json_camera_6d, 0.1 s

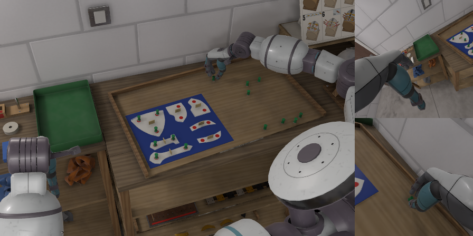R 172 -203 1815, -3 67 74, -69 -55 47, 17, tips 21 39 153, 34 76 155, 9 77 154. L -361 153 1107, -1 69 72, 45 65 -61, 119, tips 21 14 152, 30 -130 154, 6 -130 154. Base. Camera 1221, 1 -69 -72
{"right": {"position": [0.172, -0.203, 1.815], "rotation": [-0.724, 0.498, -0.477, -0.689, -0.554, 0.468], "gripper": 0.017, "thumb": [0.021, 0.039, 0.153], "index": [0.034, 0.076, 0.155], "middle": [0.009, 0.077, 0.154]}, "left": {"position": [-0.361, 0.153, 1.107], "rotation": [0.893, -0.319, 0.319, 0.451, 0.650, -0.612], "gripper": 0.119, "thumb": [0.021, 0.014, 0.152], "index": [0.030, -0.130, 0.154], "middle": [0.006, -0.130, 0.154]}, "base": [0.000, 0.000, 0.000]}

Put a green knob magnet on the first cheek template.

{"right": {"position": [0.172, -0.197, 1.822], "rotation": [-0.725, 0.497, -0.477, -0.688, -0.555, 0.467], "gripper": 0.010, "thumb": [0.021, 0.043, 0.153], "index": [0.034, 0.072, 0.155], "middle": [0.009, 0.073, 0.154]}, "left": {"position": [-0.361, 0.153, 1.107], "rotation": [0.892, -0.319, 0.319, 0.451, 0.650, -0.612], "gripper": 0.119, "thumb": [0.021, 0.014, 0.152], "index": [0.030, -0.130, 0.154], "middle": [0.006, -0.130, 0.154]}, "base": [0.000, 0.000, 0.000]}
